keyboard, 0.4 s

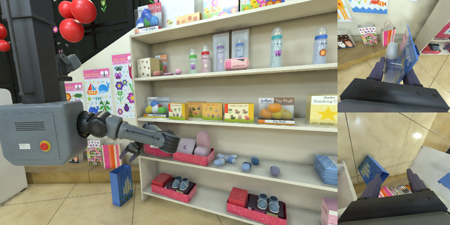R -317 482 1147, -69 72 9, -66 -58 -48, 70. L -916 288 1215, 53 56 64, 77 0 -64, 47. Base. Camera 937, -1 15 99, 100 5 0

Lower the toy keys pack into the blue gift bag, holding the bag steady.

R> f36 L> f36 x6
